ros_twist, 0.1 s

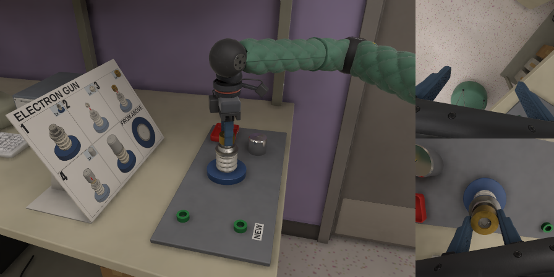R 526 -551 130, 0 0 -100, -1 100 0, 41. L 903 -24 314, 0 0 -100, 0 -100 0, 110. Camera 647 201 557, -8 -87 -49, -99 10 -2

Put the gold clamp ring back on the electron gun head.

right_twist: {linear: {x: -0.001, y: -0.001, z: 0.010}, angular: {x: 0.00, y: 0.00, z: -1.87}}
right_gripper: {position: 0.031}
left_twist: {linear: {x: 0.000, y: 0.000, z: 0.000}, angular: {x: 0.00, y: 0.00, z: 0.00}}
left_gripper: {position: 0.110}
